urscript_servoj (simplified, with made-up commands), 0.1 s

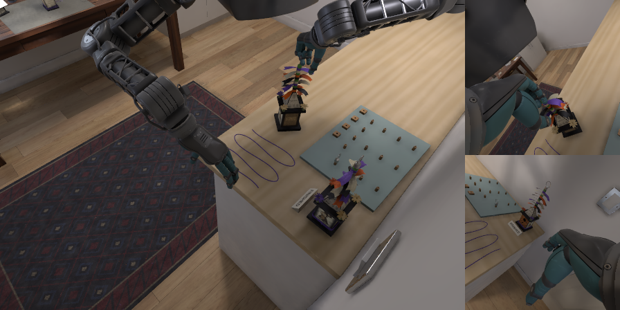R joints -24 55 22 121 75 -67 -26, 412 -386 1016, 1 0 -100, 78 63 0, 96, tips 15 -12 123, 21 106 124, 4 106 125, -13 107 122. L joints 87 17 -95 114 123 -92 -95, 238 5 1091, -2 3 -100, 97 -23 -3, 28, tips 15 -25 125, 24 -68 125, 6 -69 125, -10 -40 66. Torso joints 454. Base. Camera 815 -533 1612, -55 28 -79, 43 90 1
right: servoj([-0.4182, 0.9665, 0.3925, 2.1186, 1.3174, -1.1754, -0.4568])
right: rq_move(0)
right: set_thumb([0.015, -0.012, 0.123])
right: set_index([0.021, 0.106, 0.124])
right: set_middle([0.004, 0.106, 0.125])
right: set_ring([-0.013, 0.107, 0.122])
left: servoj([1.5162, 0.2890, -1.6520, 1.9965, 2.1538, -1.5992, -1.6666])
left: rq_move(180)
left: set_thumb([0.015, -0.025, 0.125])
left: set_index([0.024, -0.068, 0.125])
left: set_middle([0.006, -0.069, 0.125])
left: set_ring([-0.010, -0.040, 0.066])
set_torso([0.454])
set_base([0.000, 0.000, 0.0000])

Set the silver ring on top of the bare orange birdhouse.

right: servoj([-0.4169, 0.9704, 0.4011, 2.1236, 1.3232, -1.1832, -0.4511])
left: servoj([1.4833, 0.3149, -1.6980, 1.8553, 2.1204, -1.5835, -1.7328])
left: rq_move(181)
set_torso([0.450])
